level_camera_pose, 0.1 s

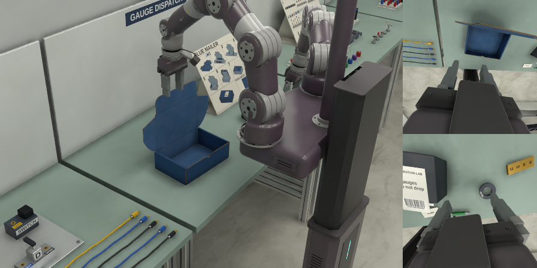R 412 1077 2085, -15 98 8, 58 2 81, 93. L -83 808 1586, 0 100 5, 67 -4 74, 52. Base. Camera 1174, 1 53 85, 100 -2 0
R603769771485598508558502581093 L479702646500600505567496574052 B500500500

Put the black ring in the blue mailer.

R610774777485598511558500581093 L479702647500600505567496574052
